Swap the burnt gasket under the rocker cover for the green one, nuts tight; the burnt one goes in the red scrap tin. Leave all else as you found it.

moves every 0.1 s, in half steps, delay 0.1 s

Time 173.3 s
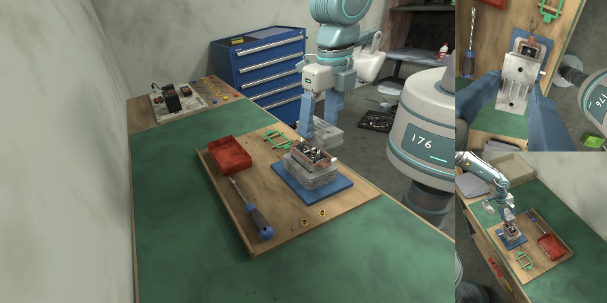C535 R549576364500600500593500538051e613447386

R529494402
R529498402
R532500403
R530510405
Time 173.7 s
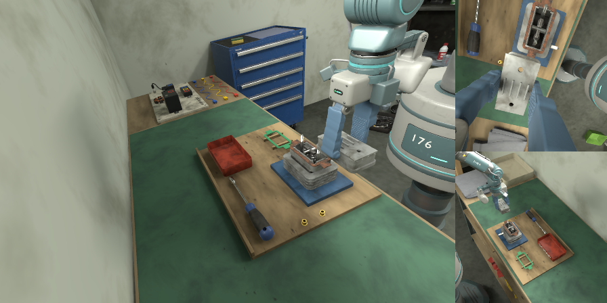C535 R556575340500600501593500538051e617447375

R527524408
R523550422
R519570438
R515586458
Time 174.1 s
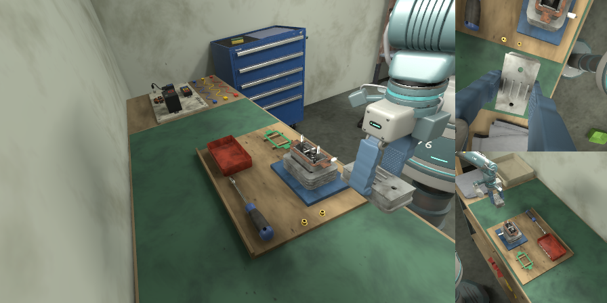C535 R561583324500600501593499538051e615451367

R511594474
R507596483
R505592488
R503576495
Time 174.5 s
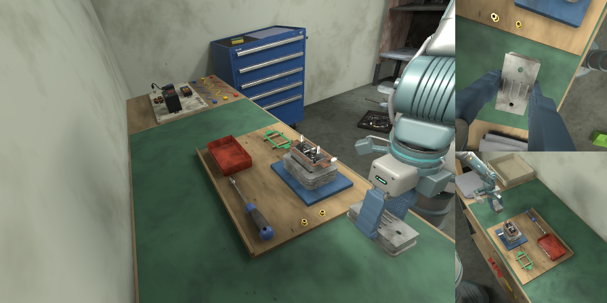C535 R563606317501600500593499538051e604464353

R502558499
R502538501
R502524501
R501514502
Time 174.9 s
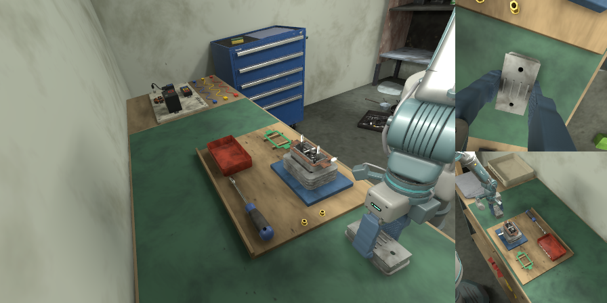C535 R563616317500600500593500538051e600469350

R501508504
R501504504
hold
hold
R501500502500500500510
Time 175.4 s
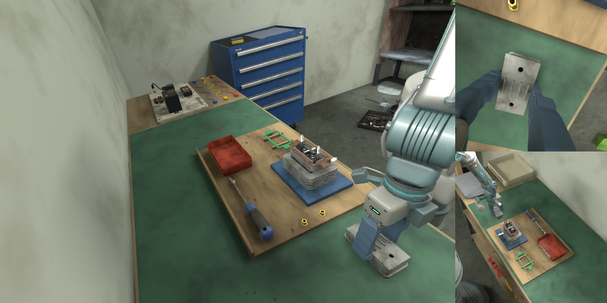C535 R563617317500600500593500538051e599471349

R501498502500500500509
hold
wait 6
R501496504
hold
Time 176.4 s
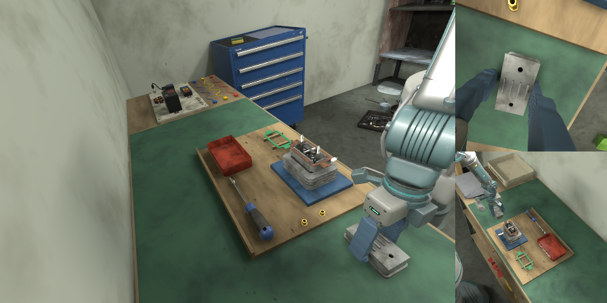C535 R563617317500600500593500538060e599471349

hold
hold
R503486503
R505468503
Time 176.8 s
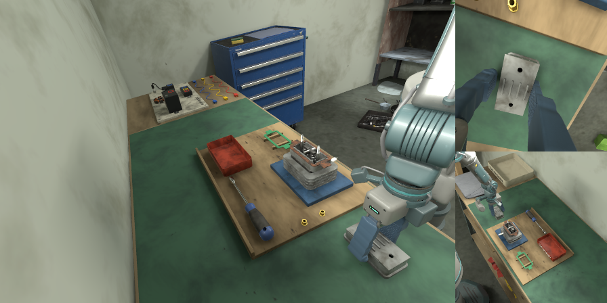C535 R563617317500600500593500538060e600470350

R504444505
R498426509
R494406516
R493396525
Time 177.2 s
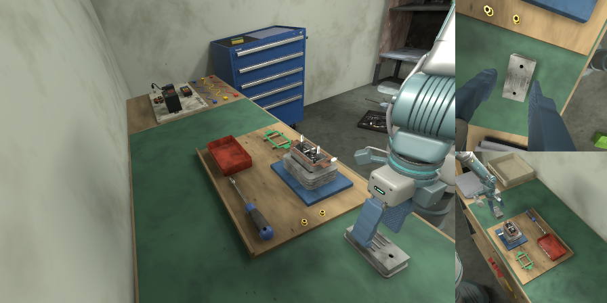C535 R562602319500600500593500538060e606461356

R488400543501500498500
R479414563503500495469
R470440582
R466464596503500497500
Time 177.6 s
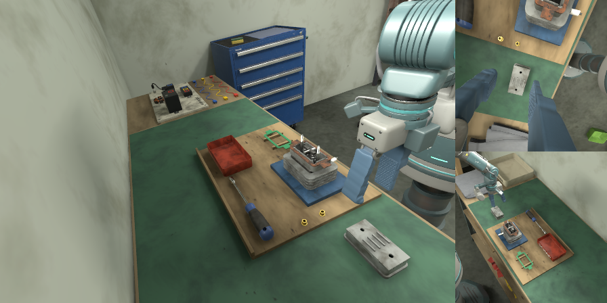C535 R558584331502600500593498538049e612452369

R466484604503500495500
R463494607503500495500
R464500609
R463500607503500497500
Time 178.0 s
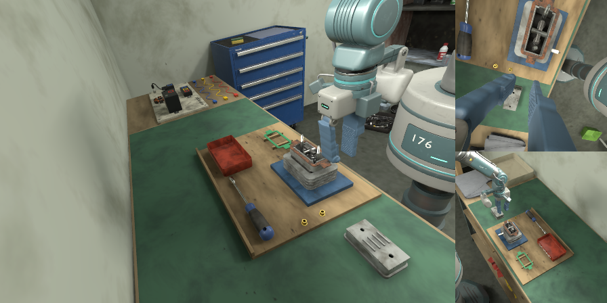C535 R550582354505600501592495538029e609451379

R465500606503500497500
R465502606503500497500
R464510605503500497500
R465520600503500497500
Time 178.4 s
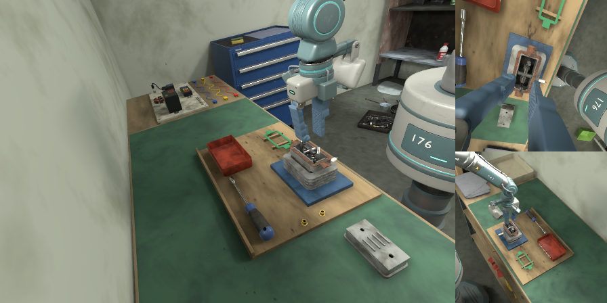C535 R541582376508600502592492538029e603452388

R473536579503500497500
R483544555
R492532528
hold
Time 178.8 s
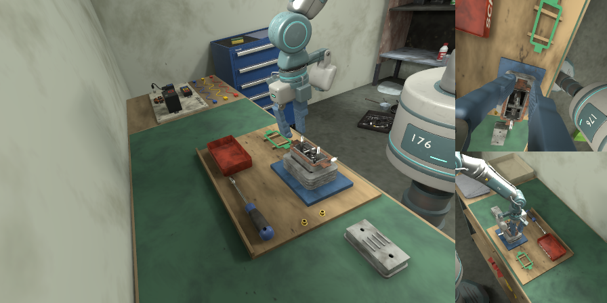C535 R536590389510599503592489538029e595457393

R504498499502500501500
hold
hold
hold
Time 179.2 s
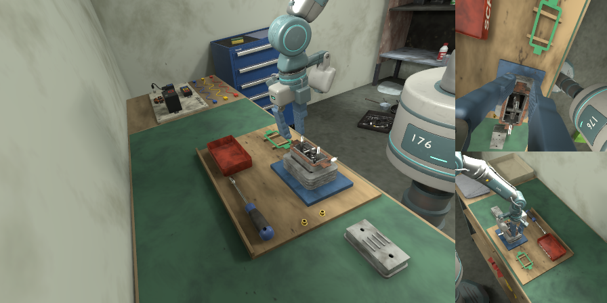C535 R536590389510599504592489537029e595457393

hold
R503498497
R503498495
hold
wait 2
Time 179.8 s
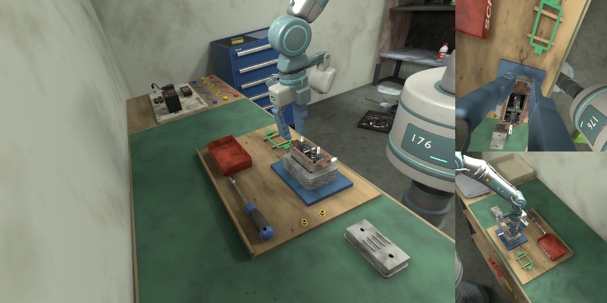C535 R536590388510599504592489537029e595457393

R504508499
R504518499
R502526499
R500526500
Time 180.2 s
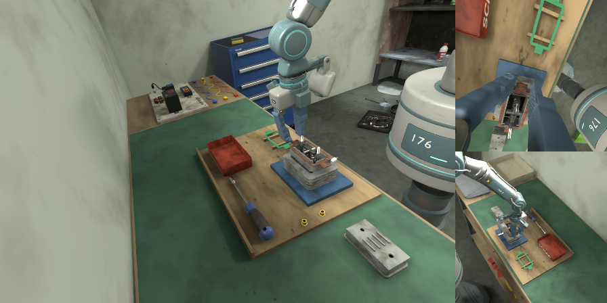C535 R537594388510599504592489538029e593459392

R502522499
R502514499
R501506498
R499500498
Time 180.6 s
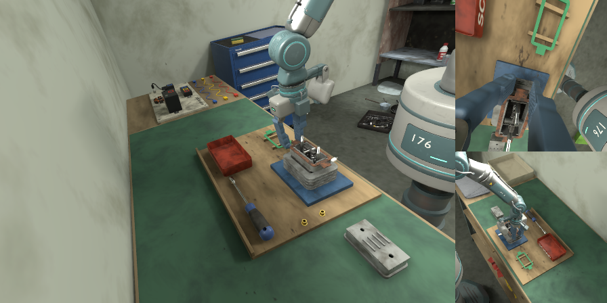C535 R536598388510599504592489537029e591461392

R499498498
hold
hold
R504496499500500500481
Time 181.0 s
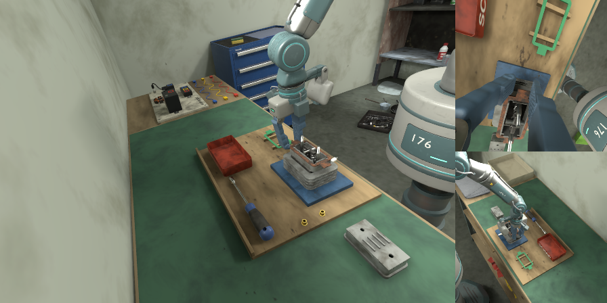C535 R536598388510599504592489537029e590461392

hold
hold
hold
hold
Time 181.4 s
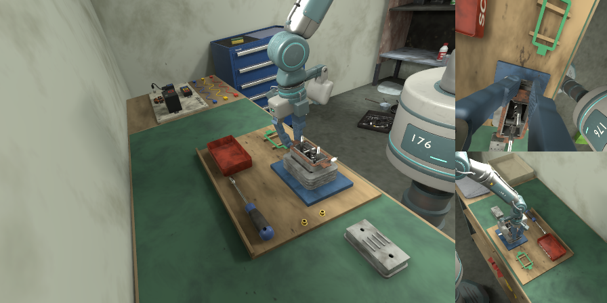C535 R536598388510599504592489537021e590461392

hold
R504494499501500502500
R504492499503500503500
R504490499505500503500
R504488499504500501500
R504488499504498501500
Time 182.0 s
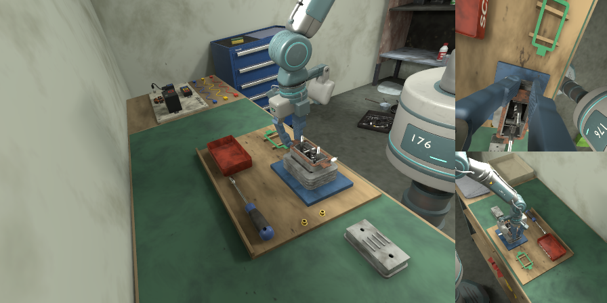C535 R536597388509599507592489537021e591461391

R504486499502498501500
R504484499
R503484497500500500500
R503484497498500501500
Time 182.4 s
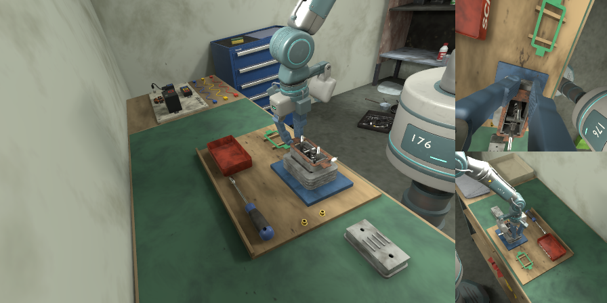C535 R536595388508599509592489537021e592460391

R501486498496500499500
R502486499493500498500
R502482499493500498500
R504466499
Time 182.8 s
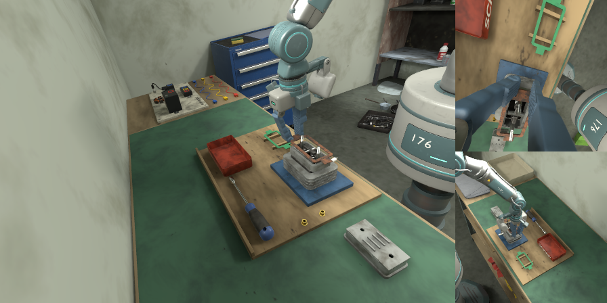C535 R536592388509599505592490538021e594458392

R499450502499502498500
R474450516
R443464534
R420480547502500499500
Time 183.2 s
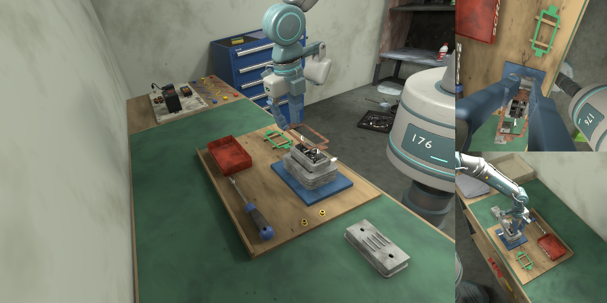C535 R530583391510599504592489537021e595457394

R410492554
R408496557503500503500
R408498557
R410498554
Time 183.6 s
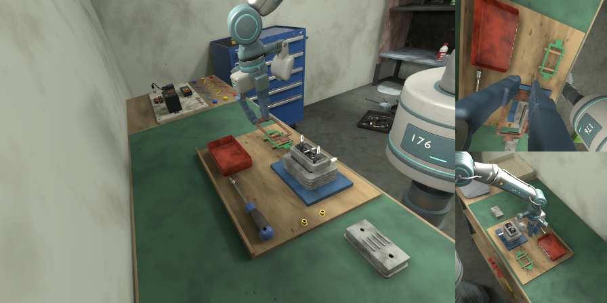C535 R509582403510599505592489537021e584468399

R409502552
R409512552503498503500
R415528550
R431556541503500503500
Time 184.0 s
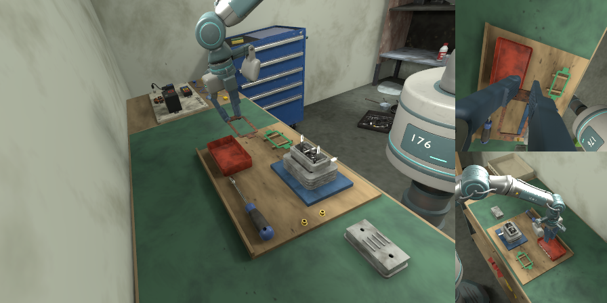C535 R489585414510599506592488538021e571484405

R451578531
R468580520
R480566510
R492538502
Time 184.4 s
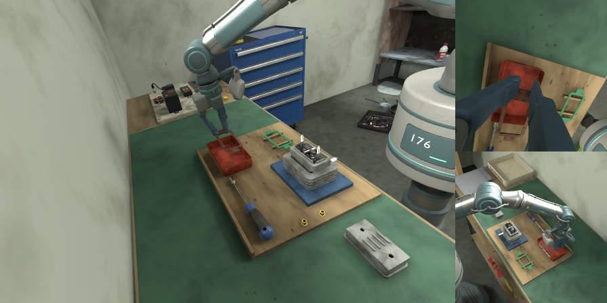C535 R480601419509599507592489537021e563501407

hold
hold
R504496499
R502500499
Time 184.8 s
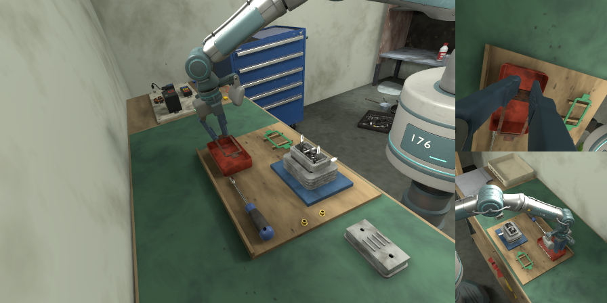C535 R480603419509599507592489537021e562502407

R500514500505498503500
R500528500509498503500
R502532499507500504500
R502530499505500503500
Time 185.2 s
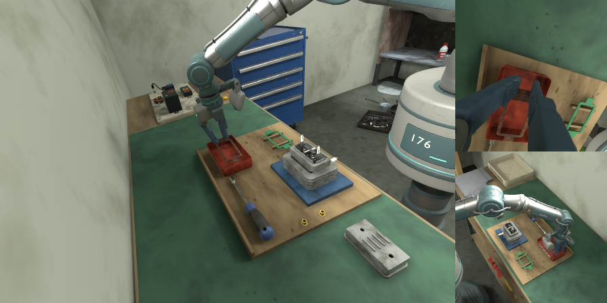C535 R480608419507599511592489538021e562503406

R502528501
R502526499
R504518499
R504508499501500502510
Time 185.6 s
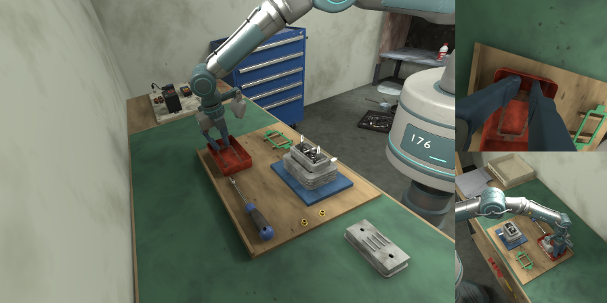C535 R479614419507599513592489537021e560507406

hold
hold
hold
hold
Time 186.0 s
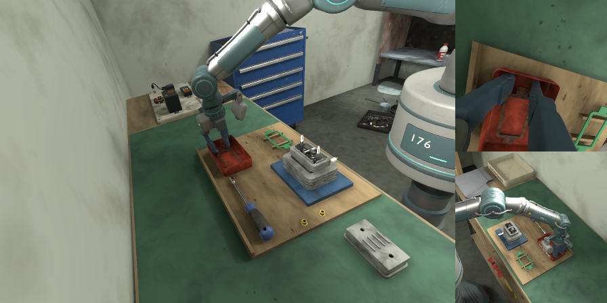C535 R480615419506599513592490537031e560507406

hold
R506488500
R509474502
R507454502
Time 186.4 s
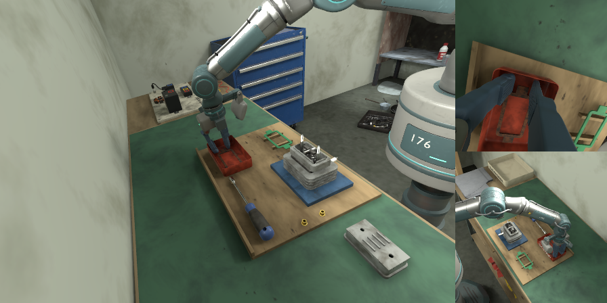C535 R480613419506599513592490537031e561505406

R511442503
R537454512498500499500
R566474524495500497500
R585492533495500497500
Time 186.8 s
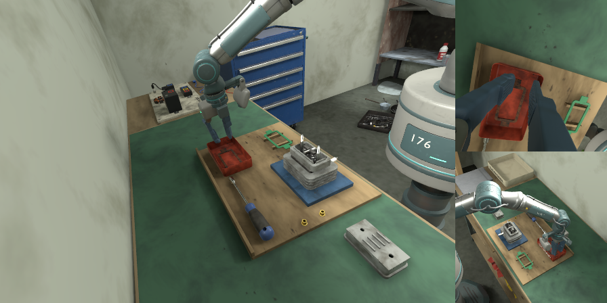C535 R487605422506599511592490538031e566494408

R591498533495502497500
R593500533495502497500
R593500533495500497500
R594504535495500497500
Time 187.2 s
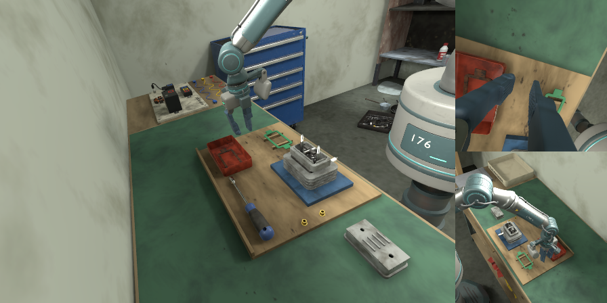C535 R506605430508599507592490538031e574480413

R591506533495502497500
R577512527495502497500
R558514520497500497500
R533510511
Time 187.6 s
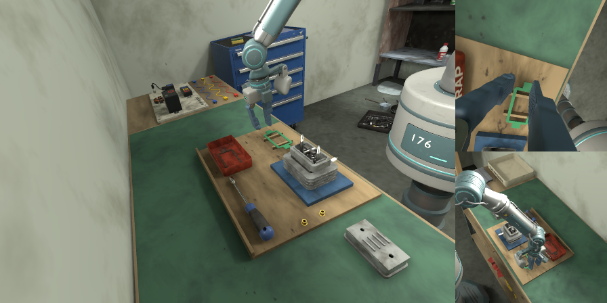C535 R522608437509600504592490537031e580474419

hold
hold
hold
R500508500
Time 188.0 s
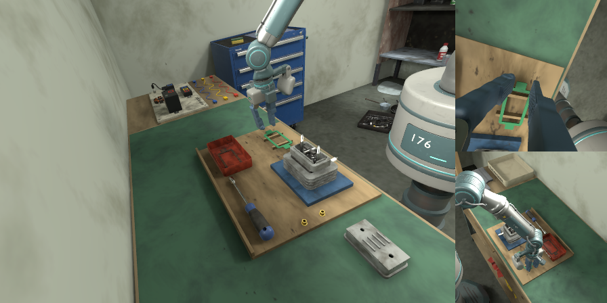C535 R524609437510599504592490537031e580474419

R500518500500502500500
R500526500
R499524498
R499520498
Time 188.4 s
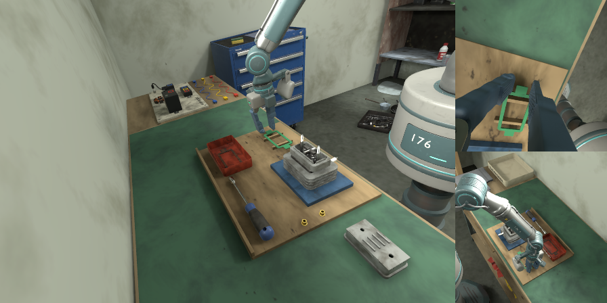C535 R523614437510599504592489537031e577478420

R499512498
R501506498
R501502498
hold
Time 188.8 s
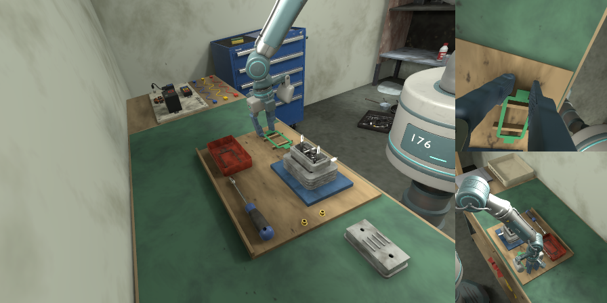C535 R523616437510599504592489537031e576480420

hold
R502496499500500500479
hold
hold
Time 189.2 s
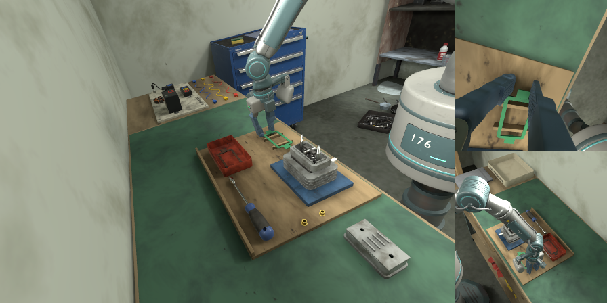C535 R522616437510599504592489537021e576480420

hold
hold
hold
R502478499
R504456499
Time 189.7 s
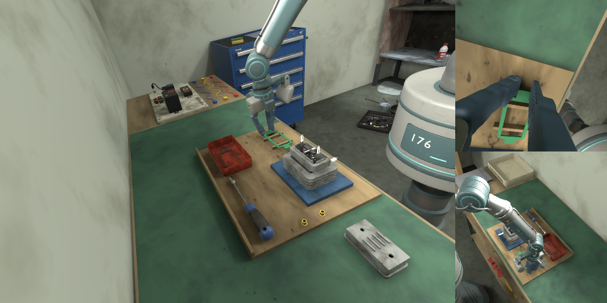C535 R522616437510599504592489537021e576480420

R505438494
R505428488
R506412484
R508402477
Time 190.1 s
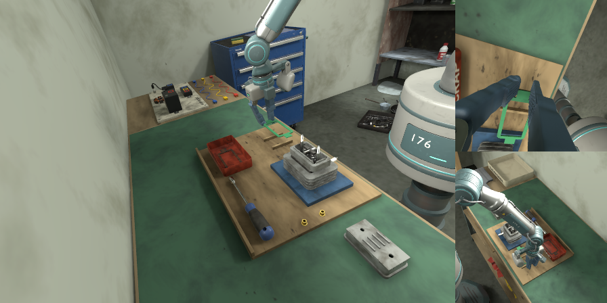C535 R523600435509599504592490537021e584470417

R510404464
R516416447
R520436427
R524458412
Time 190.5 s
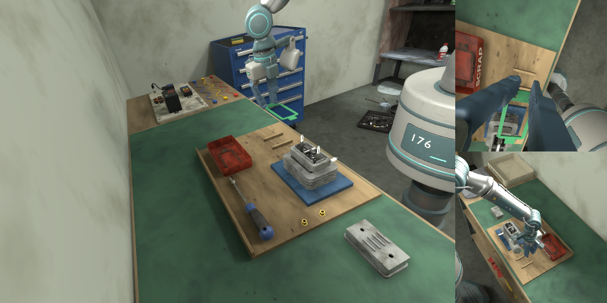C535 R526583424509599504593490537021e593459410

R525478403
R528492400
R528500400
R527506402
